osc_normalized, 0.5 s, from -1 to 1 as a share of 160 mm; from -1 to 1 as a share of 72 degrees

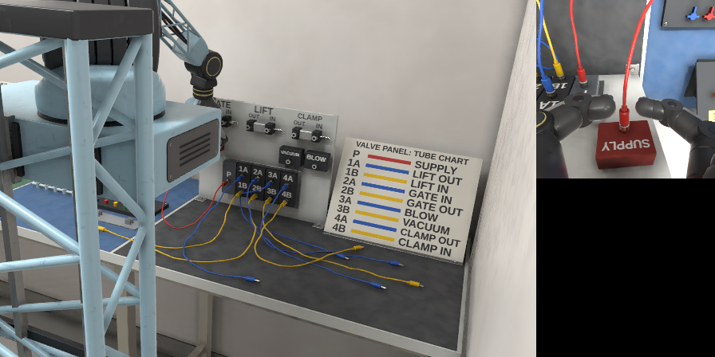R 864 283 1053, 17 9 -98, 5 99 10, 20, tips 0 -23 157, 30 125 157, 0 21 160, -30 122 160. Camera -487 -442 1528, 88 33 -34, 37 -93 6

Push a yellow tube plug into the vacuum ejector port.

[-0.066, 0.003, 0.066, 0.000, 0.000, -0.007, 0.74, 0.000, 0.000, 0.000, 0.000, 0.000, 0.000, 0.000, 0.000, 0.000, 0.000, 0.008, -0.011]
